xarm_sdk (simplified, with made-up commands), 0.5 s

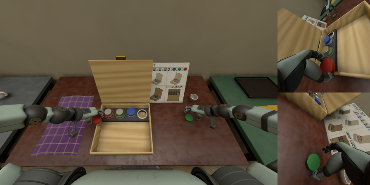R 421 -352 851, 1 0 -100, 67 74 1, 72, tips 12 -3 104, 20 81 105, 6 82 105, -8 34 55. L 360 240 932, 0 -1 -100, -66 75 -1, 44, tips 13 -12 105, 21 -68 105, 6 -70 105, -8 -35 48. Base. Head 0 53. Camera 127 0 1492, 60 0 -80, 0 -100 0
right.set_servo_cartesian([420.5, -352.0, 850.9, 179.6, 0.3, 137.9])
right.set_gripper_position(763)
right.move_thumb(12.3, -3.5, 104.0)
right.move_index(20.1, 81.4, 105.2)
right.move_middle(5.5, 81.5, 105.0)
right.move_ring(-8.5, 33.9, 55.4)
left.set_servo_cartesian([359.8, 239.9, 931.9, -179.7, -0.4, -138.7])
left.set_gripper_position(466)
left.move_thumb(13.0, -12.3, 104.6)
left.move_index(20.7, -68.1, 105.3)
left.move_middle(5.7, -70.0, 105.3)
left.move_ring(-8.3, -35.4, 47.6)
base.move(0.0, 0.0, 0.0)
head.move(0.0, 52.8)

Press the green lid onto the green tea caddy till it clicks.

right.set_servo_cartesian([420.2, -351.9, 815.7, 179.7, 0.3, 137.9])
right.set_gripper_position(525)
right.move_thumb(12.5, 9.7, 104.1)
right.move_index(20.1, 71.0, 105.2)
right.move_middle(5.5, 71.9, 105.0)
right.move_ring(-8.5, 34.0, 55.3)
left.set_servo_cartesian([359.8, 239.8, 931.9, -179.7, -0.4, -138.7])
left.set_gripper_position(310)
left.move_thumb(16.5, -52.2, 89.6)
left.move_index(18.0, -45.5, 100.4)
left.move_middle(5.0, -47.1, 98.3)
left.move_ring(-8.2, -34.6, 48.2)
base.move(0.0, 0.1, 0.0)
head.move(0.1, 52.7)
